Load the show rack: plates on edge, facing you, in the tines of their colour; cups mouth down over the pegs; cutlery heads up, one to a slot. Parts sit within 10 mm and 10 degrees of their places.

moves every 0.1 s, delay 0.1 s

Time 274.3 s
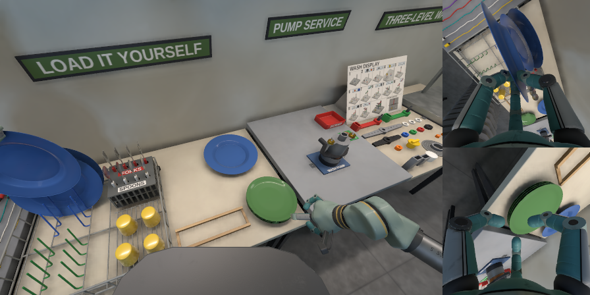C546 R571654322470587540449450570043t500471632i525515632m475515633e635599246 L361579336490599507460490591000t500508645i505496645m495495644e362542265 E500546

L503534503496495499500
L502538501495497499500
L502539500495499499500
L501540500495500499500
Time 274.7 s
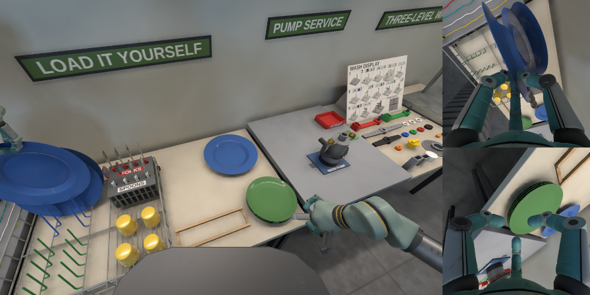C546 R571654322470587540449450570043t500471632i525515632m475515633e635599245 L362591338491600502454494589000t500508645i505496645m495495644e363545267 E500546

L501540500495500499500
L501539500495500498500
L501534500495500499500
L501527500496500499500
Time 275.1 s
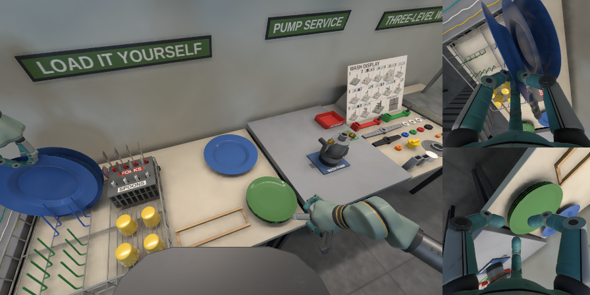C546 R571654322470587540449450570043t500471632i525515632m475515633e635599245 L362605338493600496454501589000t500508645i505496645m495495644e363550269 E500546

L502522500
L501518499498500500500
L501511499
hold
